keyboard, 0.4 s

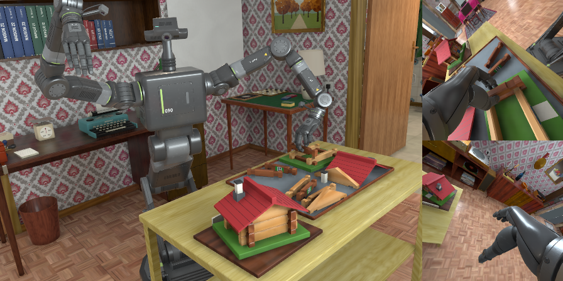R -384 107 1119, 0 100 0, 38 0 -92, 96, tips 15 -12 123, 21 106 124, 4 106 125, -13 107 122, -28 104 102. L 370 558 1536, -3 100 0, 79 2 61, 13, tips 15 -31 124, 24 -59 126, 6 -60 125, -10 -42 56, -22 -41 51. Base. Camera 1445, -2 31 95, 100 7 0

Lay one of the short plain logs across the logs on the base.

L> f10 x13
